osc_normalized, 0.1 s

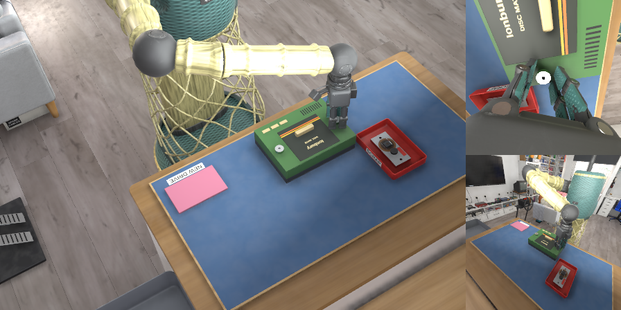R 760 96 98, 0 -1 -100, -87 49 0, 35. Camera 1656 -652 1429, -56 25 -79, 51 85 -9

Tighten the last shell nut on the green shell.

[0.000, 0.000, 0.000, 0.000, 0.000, 0.000, 0.37]
